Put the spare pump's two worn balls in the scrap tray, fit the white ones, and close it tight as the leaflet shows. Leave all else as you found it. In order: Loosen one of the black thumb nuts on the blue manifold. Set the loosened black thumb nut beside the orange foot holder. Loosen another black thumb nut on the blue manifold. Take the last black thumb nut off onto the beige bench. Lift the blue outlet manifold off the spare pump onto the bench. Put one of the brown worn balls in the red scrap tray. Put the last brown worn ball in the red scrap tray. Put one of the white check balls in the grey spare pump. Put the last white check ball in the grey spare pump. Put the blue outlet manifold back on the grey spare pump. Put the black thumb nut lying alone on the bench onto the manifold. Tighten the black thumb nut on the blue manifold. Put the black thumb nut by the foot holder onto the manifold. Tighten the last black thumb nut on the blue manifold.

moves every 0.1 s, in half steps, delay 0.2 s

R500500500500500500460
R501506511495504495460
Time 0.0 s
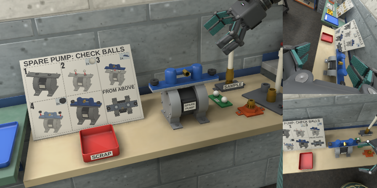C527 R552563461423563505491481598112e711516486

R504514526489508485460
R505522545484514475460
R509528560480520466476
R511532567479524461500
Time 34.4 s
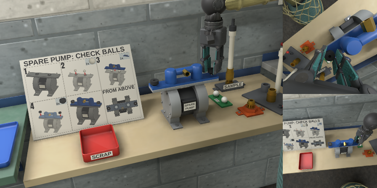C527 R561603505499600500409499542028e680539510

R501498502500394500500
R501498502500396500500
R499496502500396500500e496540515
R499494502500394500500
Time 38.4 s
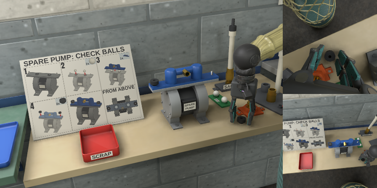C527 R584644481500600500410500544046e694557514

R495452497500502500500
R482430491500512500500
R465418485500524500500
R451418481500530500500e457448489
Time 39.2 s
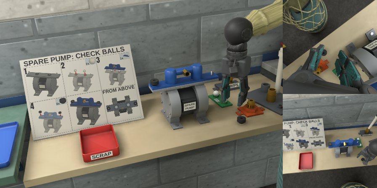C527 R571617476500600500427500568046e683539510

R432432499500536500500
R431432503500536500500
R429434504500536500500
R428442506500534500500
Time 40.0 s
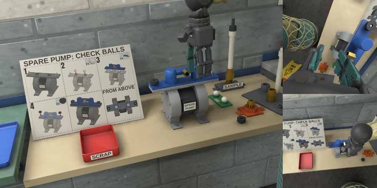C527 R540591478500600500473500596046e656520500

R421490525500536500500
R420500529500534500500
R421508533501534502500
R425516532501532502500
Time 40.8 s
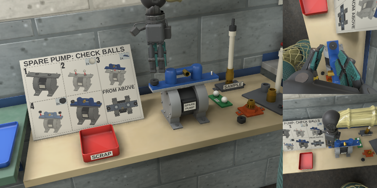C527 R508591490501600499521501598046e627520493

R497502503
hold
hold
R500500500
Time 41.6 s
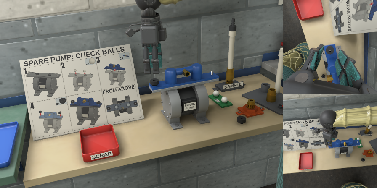C527 R507592491500600500523500597046e625521493

R500544500
R500540500
R501534498
R500526500
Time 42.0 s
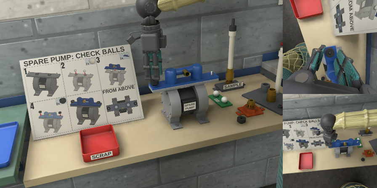C527 R507601491500600500523500597038e624524495

R500514500
hold
hold
R500498500500500500481
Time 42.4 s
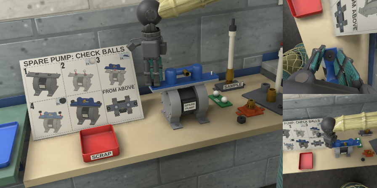C527 R507604491500600500523500597038e624525495

hold
hold
hold
hold
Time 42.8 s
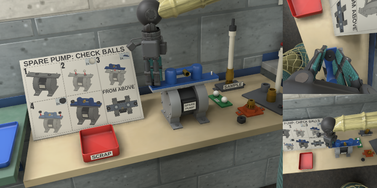C527 R507604491500600500524500597028e624525495

hold
R500500500500456500500
R501500498500410500500
R501500498500392500500
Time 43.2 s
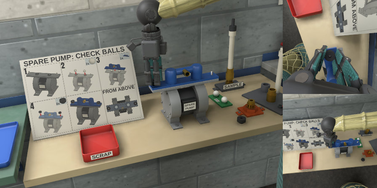C527 R507604491500600500511500599028e624527497

R499500498499392502500
R499498498499392502500
R499498498498392501500
R498498499498392501500
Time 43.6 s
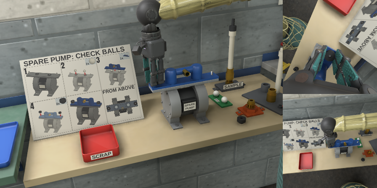C527 R507604491500600501436500577028e625537503

R498498499498392499500
R499498498498392499500
R499498498498392499500
R499498498498394499500
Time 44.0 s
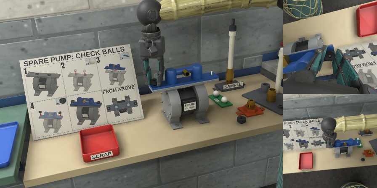C527 R507604491500600501400500507028e625546507

R499498498498396499500
R499498498498396499500
R499498498498396499500
R499498498498398499500
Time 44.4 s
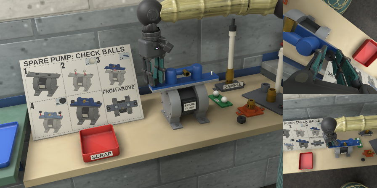C527 R507604492500600501425500434028e624553510

R499498498498398499500
R497498497498428499500
R497498497498470501500
hold
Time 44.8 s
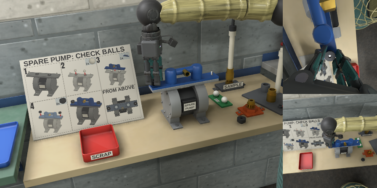C527 R507604492501600501483501401028e623558511

hold
R499498498498500501510
R499498498498500501509
hold
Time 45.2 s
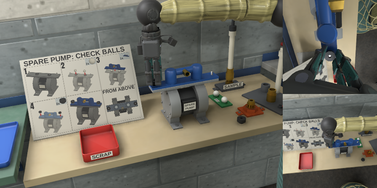C527 R507604491500600500486500401031e624559511

R500500500500500500500
R500500500500512500500
R498500499500552500500
R500500500500590500500
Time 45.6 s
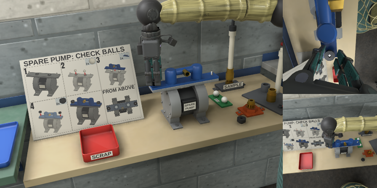C527 R507604491500600500483500401037e624559511

R500498500500604500500
R502500501500606500500
R500500500500606500500
R500500500501604498500
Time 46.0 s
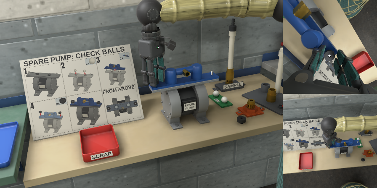C527 R507604491500600500422500438037e625553509

R500498500501604498500
R500498500500606500500
R502498501500606500500
R502500501500606500500
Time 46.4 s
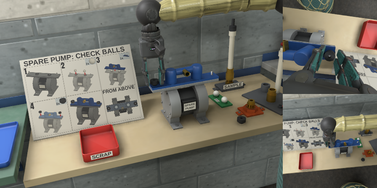C527 R507604491500600500401500513037e625545507

R500500500502606501500
R500500500502606501500
R500498500500604500500
R500498500500604500500
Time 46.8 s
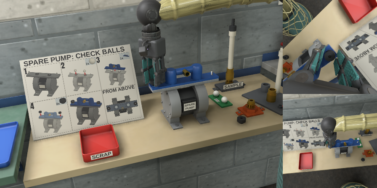C527 R507604492500600500440500580037e625536503

R500500500500606500500
R501498498500606500500
R500498500502606501500
R500500500502606501500
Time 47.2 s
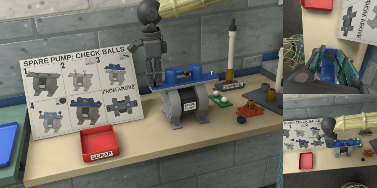C527 R507604491500600500515500599037e624527497

R500500500500604500500e490450460
R500498500500604500500
R500498500500606500500
R501500498500606500500
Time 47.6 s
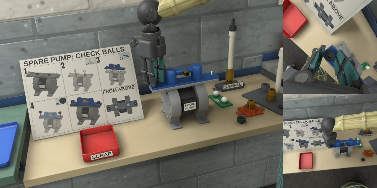C527 R507604492500600500581500558037e622517488

R502498501501604498500
R502498501502604499500
R500498500502606501500e475454438
R500498500502606501500
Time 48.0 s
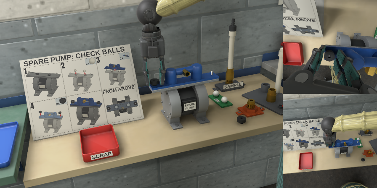C527 R507604491500600500598500482037e618507478

R500498500500604500500
R500500500500592500500
R499500502500552500500
hold
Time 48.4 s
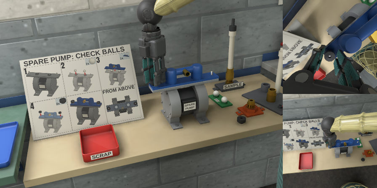C527 R507604491500600500558500419037e613499465

R500500500500502500500
hold
hold
R500498500
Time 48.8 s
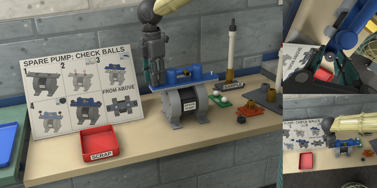C527 R507604491500600500552500415037e612498464

hold
hold
hold
R500498500500500500482
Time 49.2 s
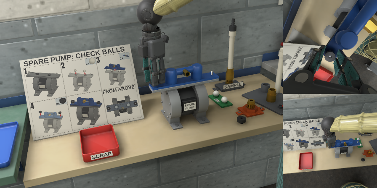C527 R507604491500600500552500415037e612498464

hold
hold
hold
hold
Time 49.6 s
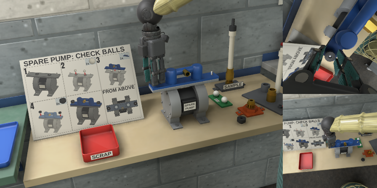C527 R507604491500600500552500415037e612498464

hold
R501500502502486501500
R501500502502446501500e513512528
R501500502500410500500
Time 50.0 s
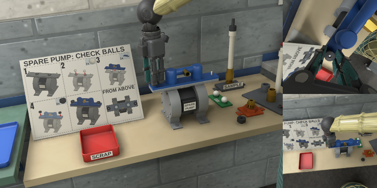C527 R507604491500600500556500417029e613499465

R501500502500396500500
R501500502500394500500
R502500501498394501500
R502500501498394501500e523546556
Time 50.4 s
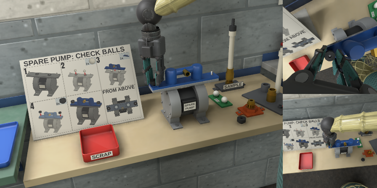C527 R507604491500600501597500475029e618506477

R502500501498394499500
R502500501498394499500
R502500501498394499500
R504500501498396499500
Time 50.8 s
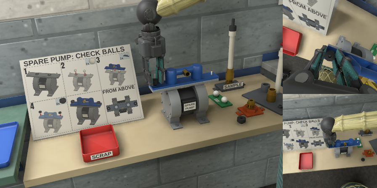C527 R506604491500600501585500552029e622516488

R504500501498394501500
R504500501498394499500
R502500501498394499500e506546533
R502500501498394499500
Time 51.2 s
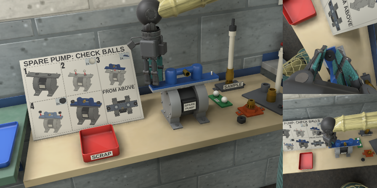C527 R507604491500600501522499598029e624527497

R502500501498394499500
R502500501498394499500
R502500501498394499500
R501500502498394499500
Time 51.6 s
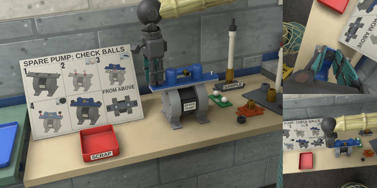C527 R507604491499600501445499584029e625536503

R501500502499396498500
R501500502499396498500
R501500502499394498500
R501500502500394500500
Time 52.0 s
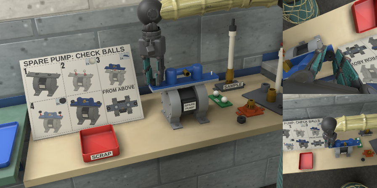C527 R507604491499600500402499520029e625545507

R501500502500394500500
R499500502500394500500
R500500500500394500500
R500500500500394500500
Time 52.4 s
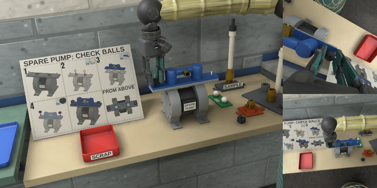C527 R507604491500600500418500443029e625553510

R500500500500394500500
R500500500500408500500
R500500500500448500500
hold
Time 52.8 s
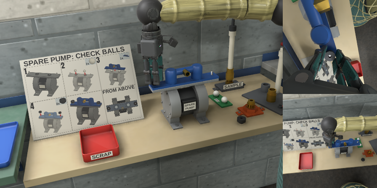C527 R507604492500600500479500402028e624559511

R500500500500498500500
hold
hold
hold
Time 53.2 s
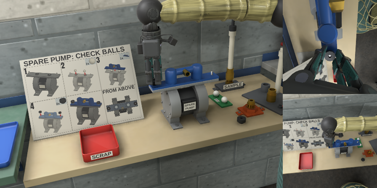C527 R507604492500600500487500401028e624559511

hold
hold
hold
R498500499500500500510
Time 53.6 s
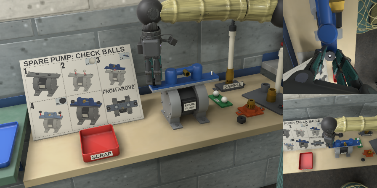C527 R507604492500600500487500401028e624559511

R498500499500500500508
hold
hold
R501500498500514500500
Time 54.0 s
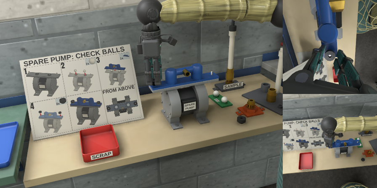C527 R507604492500600500487500401037e624559511

R501500498500552500500
R500500500500588500500
R500498500500604500500
R500500500500606500500
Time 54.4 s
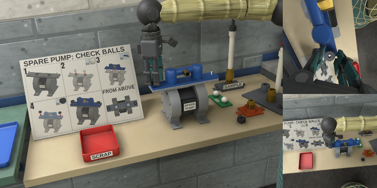C527 R507604491500600500452500412037e624556511

R498500499500606500500
R501500498500606500500
R501498498500604500500
R500498500500604500500
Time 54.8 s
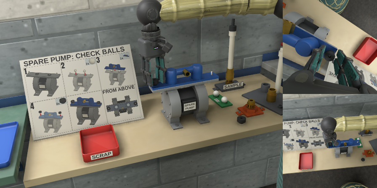C527 R507604491500600500404500473037e625549508

R500500500500606500500
R500500500500606500500
R500498500500606500500
R500498500500606500500
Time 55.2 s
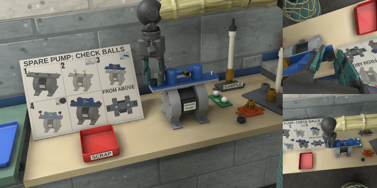C527 R507604491500600500414500550037e625542505

R500498500500604500500
R500500500500604500500
R500500500501606498500
R500498500502606499500
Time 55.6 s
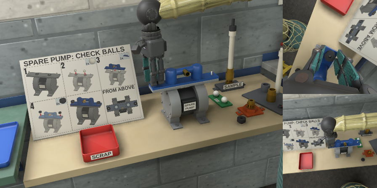C527 R507604491500600500475500597037e625533501

R500498500502604501500
R502500501500606500500
R502500501500606500500
R500498500502606501500
